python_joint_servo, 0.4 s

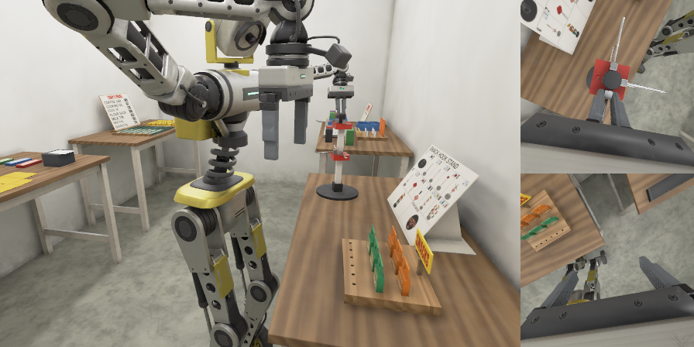R joints -11 123 24 115 124 -85 34, 348 -319 1165, 0 0 -100, 0 -100 0, 110. L joints 75 109 -69 67 112 -102 -99, 208 651 1100, 16 -30 -94, -88 -48 0, 13. Torso joints 471. Base. Camera 541 -782 1277, -44 84 -31, 89 46 -1
right.servo_j([-0.195, 2.146, 0.425, 2.013, 2.156, -1.489, 0.599])
right.gripper.move(0.110)
left.servo_j([1.307, 1.908, -1.196, 1.166, 1.947, -1.788, -1.732])
left.gripper.move(0.013)
torso.move(0.471)
base.move(0.000, 0.000, 0.000)

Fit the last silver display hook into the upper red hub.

left.servo_j([1.309, 1.913, -1.229, 1.174, 1.958, -1.760, -1.740])
left.gripper.move(0.000)
